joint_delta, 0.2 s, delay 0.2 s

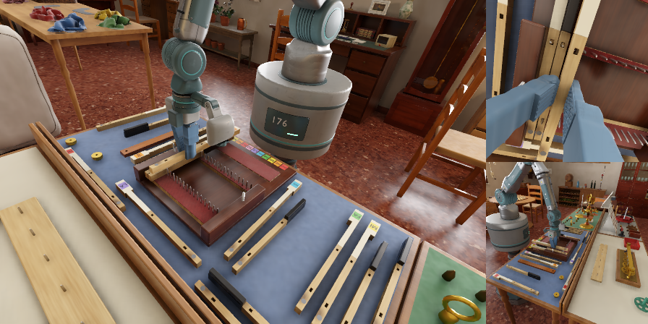R joints 26 42 118 5 19 -12, 453 -197 793, 1 2 -100, 32 95 3, 12. Torso joints 183. Base. Camera 920 119 1196, -76 -25 -60, -39 92 10

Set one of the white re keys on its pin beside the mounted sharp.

R499509497502494499488 B500500500
